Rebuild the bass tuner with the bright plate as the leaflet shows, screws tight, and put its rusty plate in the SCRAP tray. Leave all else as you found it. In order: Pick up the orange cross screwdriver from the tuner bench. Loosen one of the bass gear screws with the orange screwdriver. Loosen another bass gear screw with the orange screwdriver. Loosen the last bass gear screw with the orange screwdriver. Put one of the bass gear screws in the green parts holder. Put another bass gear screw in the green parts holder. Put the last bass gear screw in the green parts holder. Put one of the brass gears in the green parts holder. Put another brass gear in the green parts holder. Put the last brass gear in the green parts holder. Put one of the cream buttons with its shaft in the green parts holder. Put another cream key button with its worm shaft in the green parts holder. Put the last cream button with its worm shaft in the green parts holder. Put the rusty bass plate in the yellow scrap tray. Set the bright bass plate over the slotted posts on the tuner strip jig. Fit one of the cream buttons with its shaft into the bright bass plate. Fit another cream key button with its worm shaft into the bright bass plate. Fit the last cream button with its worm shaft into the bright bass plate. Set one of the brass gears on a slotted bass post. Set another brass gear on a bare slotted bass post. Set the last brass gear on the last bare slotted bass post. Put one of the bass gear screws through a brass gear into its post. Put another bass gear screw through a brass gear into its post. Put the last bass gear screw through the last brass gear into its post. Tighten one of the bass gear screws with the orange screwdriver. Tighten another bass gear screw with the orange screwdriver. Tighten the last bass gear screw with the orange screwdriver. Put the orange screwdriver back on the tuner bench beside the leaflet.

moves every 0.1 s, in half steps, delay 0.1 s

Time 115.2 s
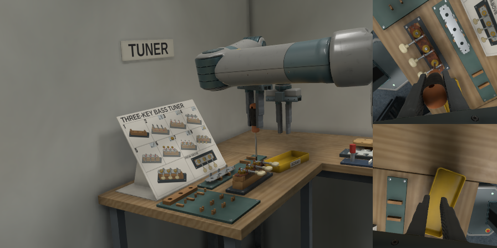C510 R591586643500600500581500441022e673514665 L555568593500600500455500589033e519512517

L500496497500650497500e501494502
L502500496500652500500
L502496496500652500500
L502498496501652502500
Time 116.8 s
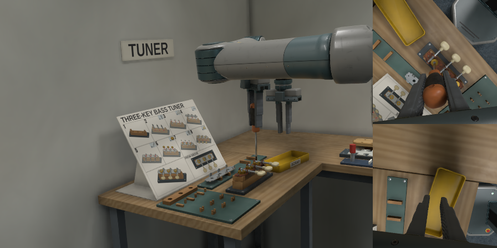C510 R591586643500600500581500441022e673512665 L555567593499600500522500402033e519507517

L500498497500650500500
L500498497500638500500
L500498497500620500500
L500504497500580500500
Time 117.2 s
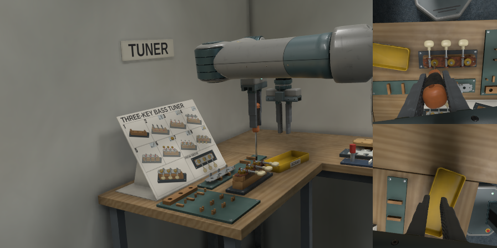C510 R591586643500600500581500441022e673512665 L555567593499600500444500417033e519507516

L500510497500544500500
hold
hold
hold
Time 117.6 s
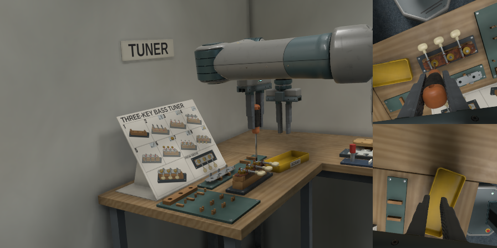C510 R591586643500600500581500441022e673512665 L555569593500600500424500435033e519507516

hold
L500502497500454500500
L500500497502408499500e500504500
L500500497502370499500
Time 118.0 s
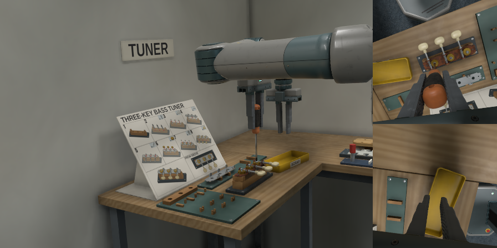C510 R591586643500600500581500441022e673512665 L555569593499600500431500428033e519508516

L500500497500356500500
L502500496500352500500e505504507
L502500496500350500500
L502500496500348500500
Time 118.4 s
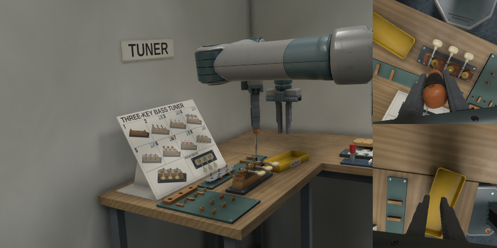C510 R591586643500600500581500441022e673513665 L555569593500600500501500400033e519508516

L502500496500346500500e505504507
L500500497500344500500
L500500497500344500500
L500500497500344500500
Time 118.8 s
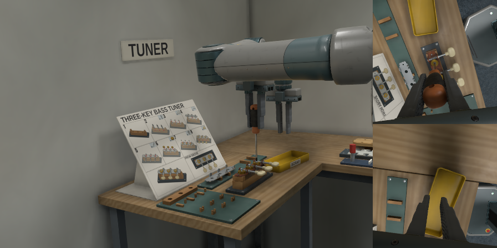C510 R591586643500600500581500441022e673513665 L555569593500600500576500435033e519508516

L500500497500344500500e505504507
L500500497500342500500
L500500497500342500500
L500500497500344500500
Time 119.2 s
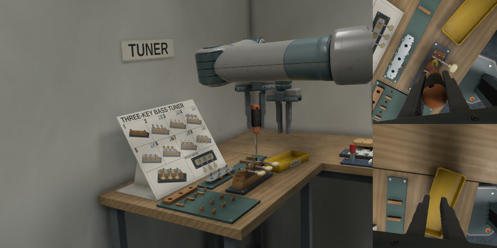C510 R591586643500600500581500441022e673513665 L555569593500600500599500516033e519509517

L500500497500344500500
L500500497500346500500e503506505
L500500497500346500500
L500500497500348500500
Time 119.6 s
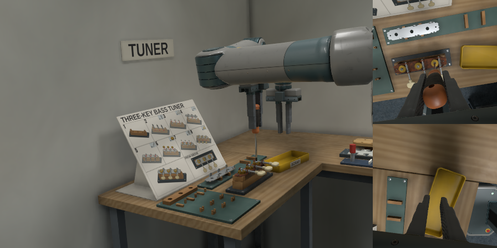C510 R591586643500600500581500441022e673513665 L555569593500600500552500585033e519511517

L500500497500350500500
L502500496500352500500
L502502496500352500500e502510499
Re497504500 L502498496500372500500
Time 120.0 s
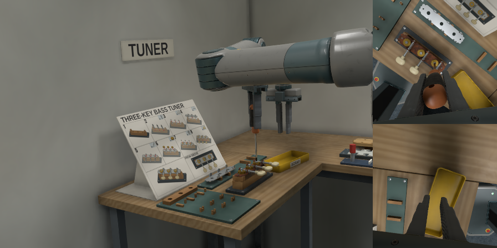C510 R591586643500600500581500441022e673513665 L555569593500600500472500596033e519512517

L500492497500414500500
L502488496500478500500e500474503
Re496502501 L502488496500552500500e498462497
L500490497500606500500e498462501
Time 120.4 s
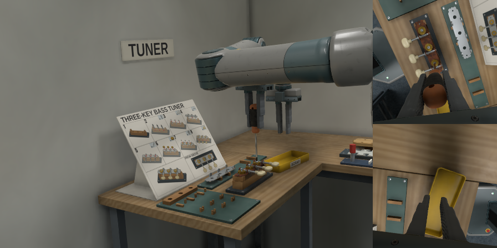C510 R591586643500600500581500441022e673514665 L555568593500600500436500576033e519512517

L502492496502636499500e501482502
L502496496500648500500e503494505
L500496497500650500500
L500498497500652500500
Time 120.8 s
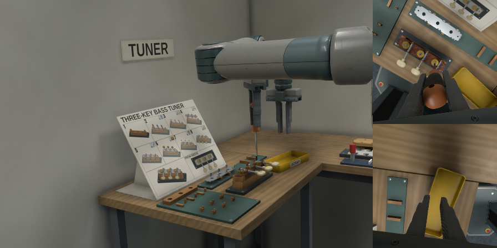C510 R591586643500600500581500441022e673513665 L555567593500600500503500600033e519507516

L500500497500652500500
L502498496500652500500e502496503
L502498496500652500500
L502496496500652500500
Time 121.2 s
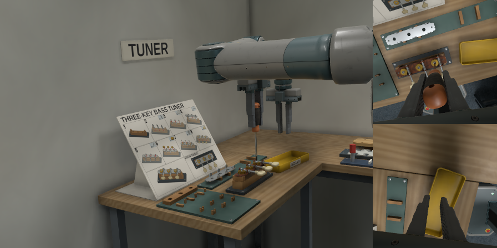C510 R591586643500600500581500441022e673513665 L555567593500600500577500564033e519507516

L502498496500652500500
L502498496500652500500
L500498497500652500500e502496503
L499498496500652500500
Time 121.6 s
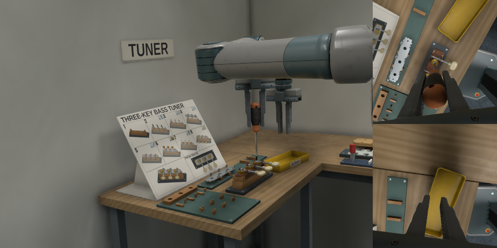C510 R591586643500600500581500441022e673513665 L555567593500600499599500484033e519507517

L499498496501652502500
L499496496501652502500
L500496497501654502500
L500496497500652500500e500496500
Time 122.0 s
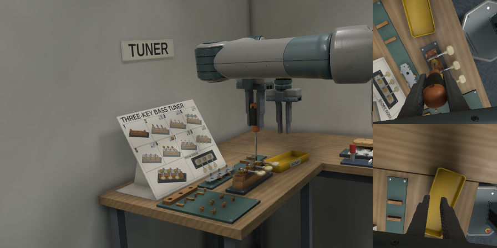C510 R591586643500600500581500441022e673513665 L555567593499600500553500415033e519506516

L500498497500652500500
L500498497500652500500
L500498497500646500500
L500498497500634500500
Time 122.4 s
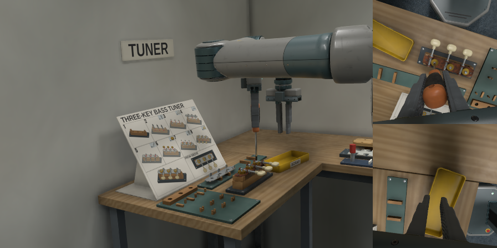C510 R591586643500600500581500441022e673513665 L555567593499600500472500404033e519506516

L500500497500604500500
L500506497500566500500
L500510497
hold
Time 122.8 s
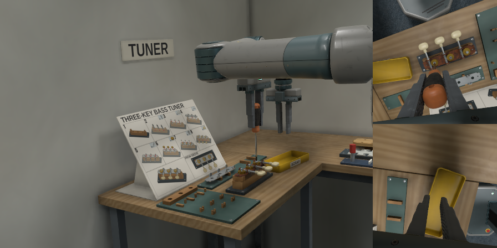C510 R591586643500600500581500441022e673513665 L555568593499600500425500433033e519507516

hold
hold
L500502497500454500500e501494502
L500500497500408500500
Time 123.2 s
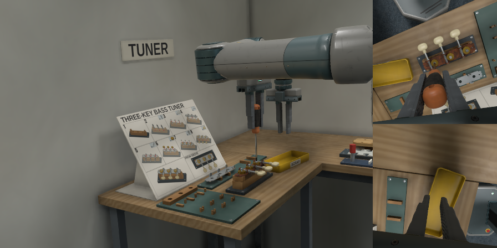C510 R591586643500600500581500441022e673513665 L555569593500600500424500435033e519507516

L500500497500370500500
L502500496500356500500
L502500496500352500500
L502500496500350500500
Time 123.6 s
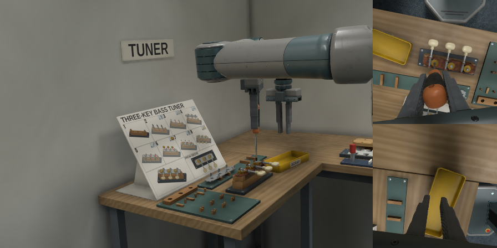C510 R591586643500600500581500441022e673513665 L555569593500600500481500402033e519507516

L502500496500348500500e503504505
L502500496500346500500
L502500496500344500500
L500500497500344500500
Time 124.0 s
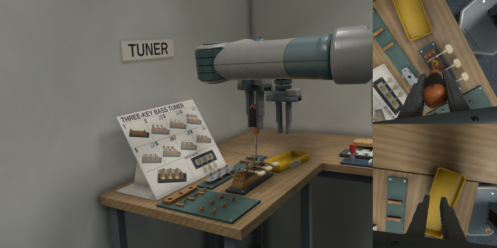C510 R591586643500600500581500441022e673513665 L555569593500600500561500420033e519507516

L500500497500344500500
L500500497500344500500e503502505
L500500497500344500500
L500500497500344500500
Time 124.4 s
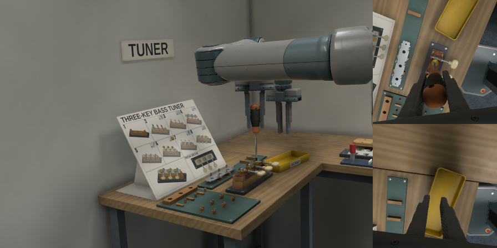C510 R591586643500600500581500441022e673513665 L555568593500600500600500495033e519508516

L500500497500346500500
L500500497500346500500
L500500497500348500500e503504505
L500500497500348500500
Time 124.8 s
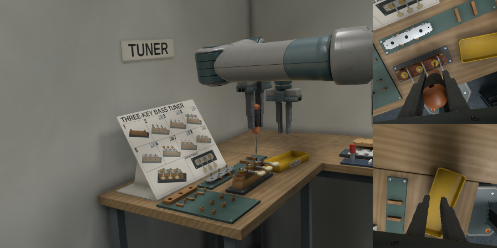C510 R591586643500600500581500441022e673513665 L555568593500600500569500573033e519509516

L500500497500350500500
L500500497500352500500
L500500497500352500500e503506505
L500502497500352500500
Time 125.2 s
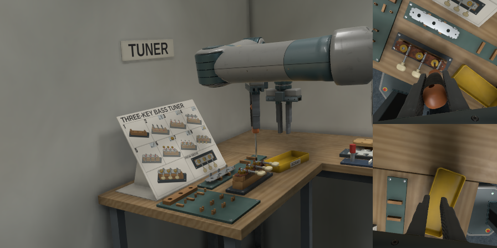C510 R591586643500600500581500441022e673513665 L555568593500600500492500600033e519510516

L500498497500372500500
L500492497500416500500
L502488496500480500500
L502488496500552500500
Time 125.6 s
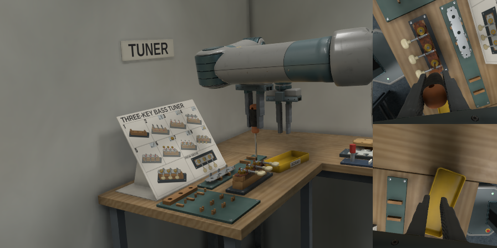C510 R591586643500600500581500441022e673513665 L555568593500600500434500575033e519510516

L502490496500606500500
L502494496500638500500e502490503
L500496497500648500500
L500498497500652500500
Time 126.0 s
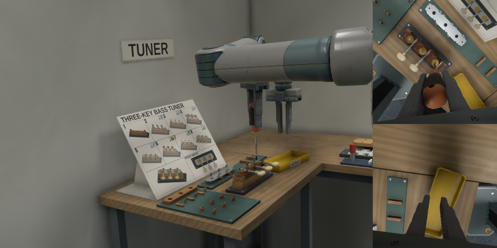C510 R591586643500600500581500441022e673513665 L555567593500600500482500598033e519510516

L502498496500652500500
L502498496500652500500
L502496496500652500500e502494503
L500496497500652500500
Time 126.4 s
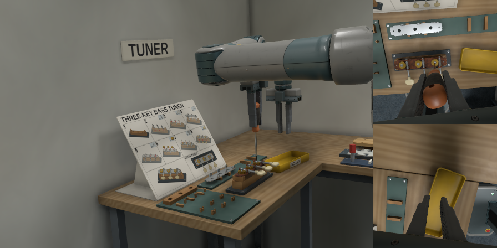C510 R591586643500600500581500441022e673513665 L555567593500600500562500578033e519509517

L500496497500652500500
L502498496500652500500
L502498496500652500500e502494503
L502498496500652500500
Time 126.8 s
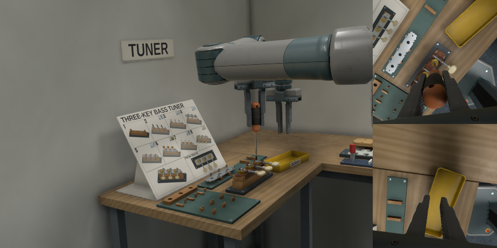C510 R591586643500600500581500441022e673513665 L555567593500600499600500505033e519508517

L499498496500652500500
L499498496500652500500
L499498496500652500500
L500498497500652500500e501496502
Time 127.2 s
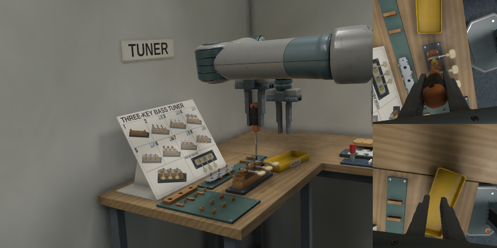C510 R591586643500600500581500441022e673513665 L555567593500600499570500428033e519507516

L500498497500652500500
L500498497500652500500
L500496497502652499500
L500496497502646499500
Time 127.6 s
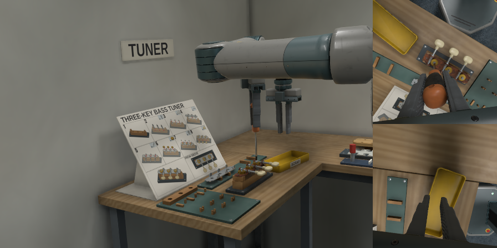C510 R591586643500600500581500441022e673513665 L555567593499600499492499400033e519507516

L500498497502634499500e499498498
L500502497500606500500
L500508497501566502500
L500510497
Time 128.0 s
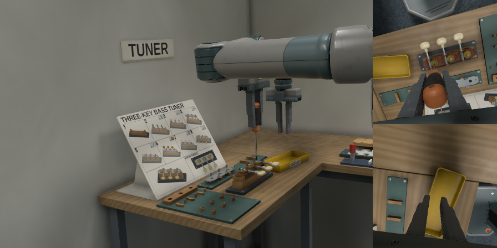C510 R591586643500600500581500441022e673513665 L555567593500600500429500429033e519506516

hold
L500502497
hold
hold
L500502497500454500500
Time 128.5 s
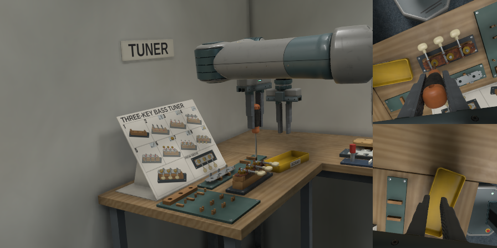C510 R591586643500600500581500441022e673513665 L555568593500600501424500435033e519507516

L500500497500408500500
L500500497500370500500
L500500497500356500500e503500505
L502500496500352500500
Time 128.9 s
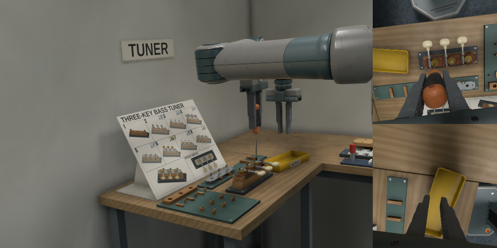C510 R591586643500600500581500441022e673513665 L555568593500600500452500412033e519508516

L502500496500350500500
L502500496500350500500
L502500496500350500500
L500500497500350500500
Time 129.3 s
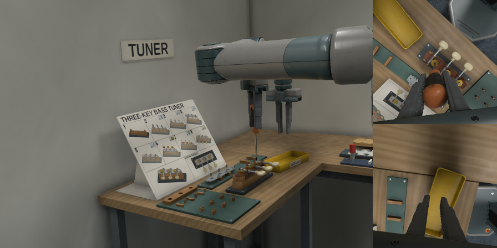C510 R591586643500600500581500441022e673513665 L555568593500600500532500405033e519508516

L500500497500348500500e503502505
L500500497500346500500
L500500497498344501500
L500500497498344501500
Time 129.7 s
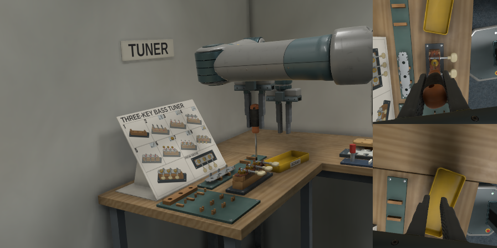C510 R591586643500600500581500441022e673513665 L555568593500600500592500461033e519508516

L500500497500346500500
L502500496500346500500
L502500496500346500500e503506505
L500500497500346500500
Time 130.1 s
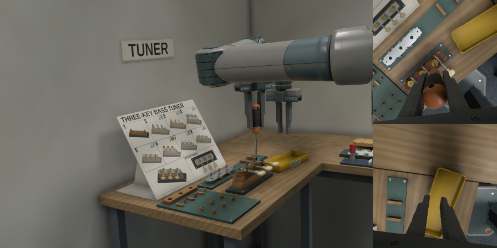C510 R591586643500600500581500441022e673513665 L555568593500600500589500545033e519510516

L500502497500348500500
L500502497500350500500
L500500497500352500500
L500500497500352500500e503506505
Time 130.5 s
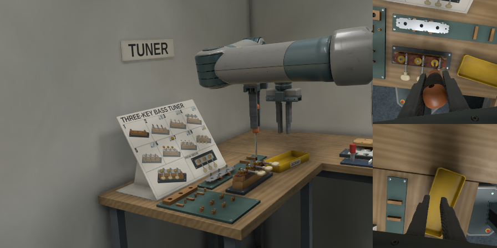C510 R591586643500600500581500441022e673513665 L555568593500600500525500597033e519511516

L500500497500352500500
L500498497500368500500
L502492496500412500500
L502488496500472500500e499480498
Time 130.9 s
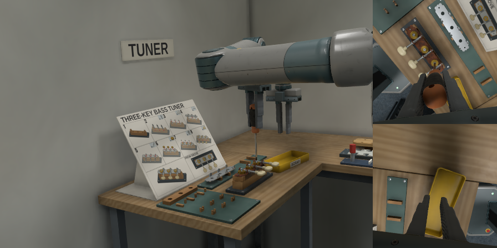C510 R591586643500600500581500441022e673513665 L555568593500600500447500585033e519512516

Re496494501 L502488496500546500500e498462501
L500490497500602500500e498460501
L502496496500634500500
L500494497500646500500
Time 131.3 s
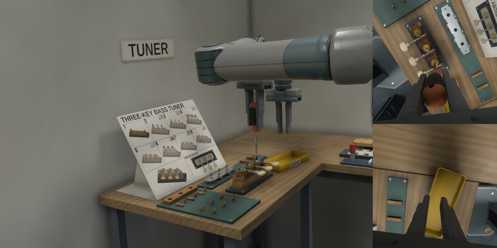C510 R591586643500600500581500441022e673513665 L555567593500600500452500588033e519508516

L500496497500650500500
L500498497500652500500
L502498496500652500500e503496505
L502498496500652500500
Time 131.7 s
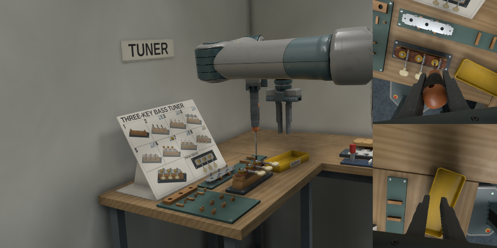C510 R591586643500600500581500441022e673513665 L555567593500600500532500595033e519507516

L502496496500652500500
L502498496500652500500
L500498497500652500500
L500498497500652500500e502496503
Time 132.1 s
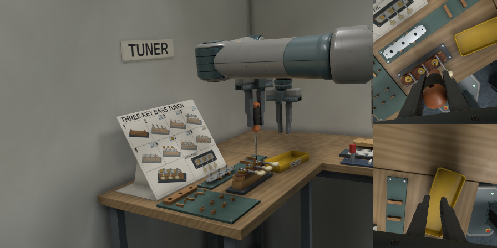C510 R591586643500600500581500441022e673512665 L555567593500600499592500539033e519506516

Re497508500 L500498497500652500500
L499498496500652500500
L499498496500654500500
L499496496500654500500
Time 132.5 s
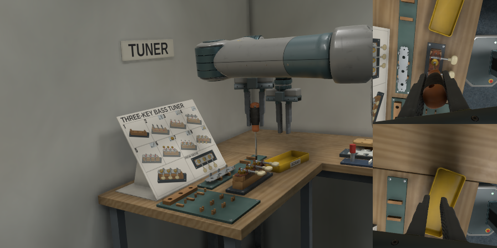C510 R591586643500600500581500441022e673513665 L555567593500600499590500456033e519506517

L500496497500652500500
L500496497500652500500e498498501
L500498497502652499500
L500498497502652499500
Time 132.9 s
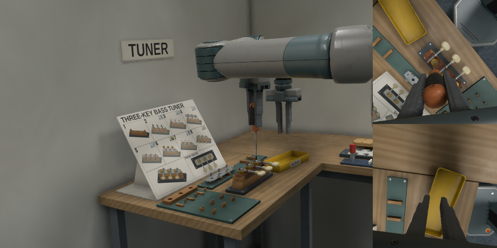C510 R591586643500600500581500441022e673513665 L555567593500600499526499403033e519506516

L500498497502646499500
L500498497501634502500e500498503
L500500497501608502500
L500506497500570500500
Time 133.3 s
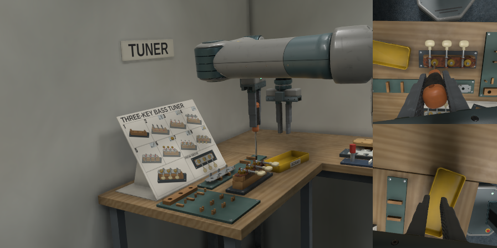C510 R591586643500600500581500441022e673513665 L555567593500600500447500415033e519506516

L500510497
hold
hold
hold
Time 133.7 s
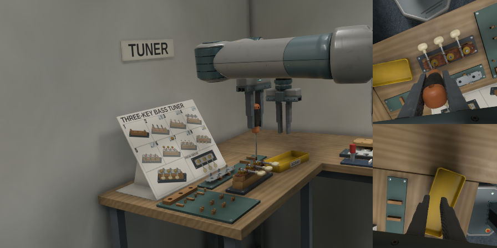C510 R591586643500600500581500441022e673513665 L555568593500600500424500435033e519506516

L502502496501454502500
L502500496501408502500
L502500496500370500500e502504503
L500500497500356500500
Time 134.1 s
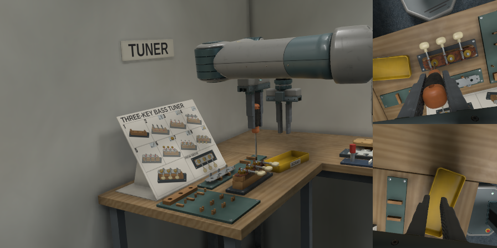C510 R591586643500600500581500441022e673513665 L555568593500600500437500422033e519507516

L500500497500352500500
L502500496500350500500e503502505
L502500496500350500500
L502500496500350500500
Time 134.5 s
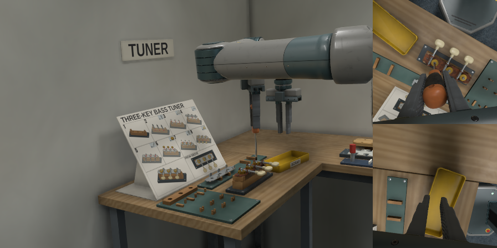C510 R591586643500600500581500441022e673513665 L555568593500600500512500401033e519507516

L502500496500350500500
L500500497500348500500e503502505
L500500497498348501500
L500500497498346501500
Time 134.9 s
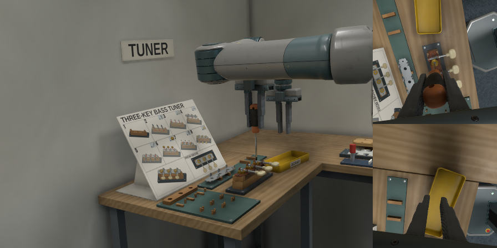C510 R591586643500600500581500441022e673513665 L555568593500600500582500443033e519508516

L502500496500346500500
L502500496500344500500
L502500496500346500500e502504503
L500500497500348500500
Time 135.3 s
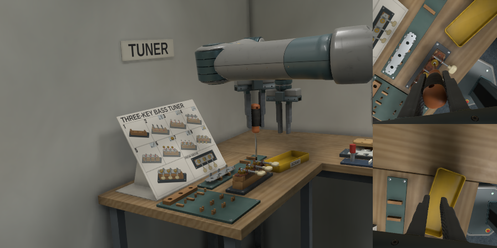C510 R591586643500600500581500441022e673513665 L555568593500600500597500525033e519508516

L500500497500352500500
L500500497500352500500
L500500497500352500500e503506505
L500500497500352500500
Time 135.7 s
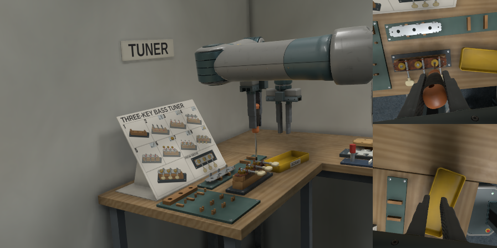C510 R591586643500600500581500441022e673513665 L555568593500600500546500589033e519509516

L500500497500352500500
L500500497500352500500e502504503
L500500497500366500500
L500492497500408500500
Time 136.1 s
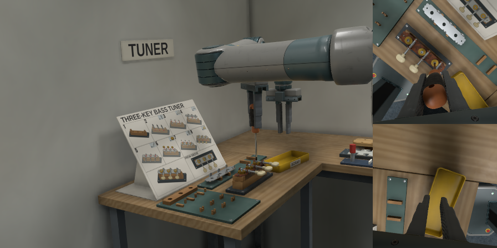C510 R591586643500600500581500441022e673513665 L555568593500600500466500594033e519509516

L500488497500464500500
L502488496500538500500
L502490496500596500500
L502494496500634500500
